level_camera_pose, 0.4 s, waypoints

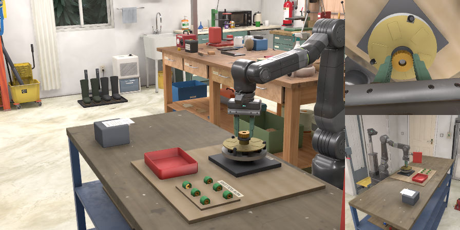R 237 496 1484, 0 100 0, -96 0 29, 38. Base. Camera 1705, -1 27 96, 100 3 0
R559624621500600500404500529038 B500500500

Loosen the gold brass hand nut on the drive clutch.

R559625621500600500417500444000
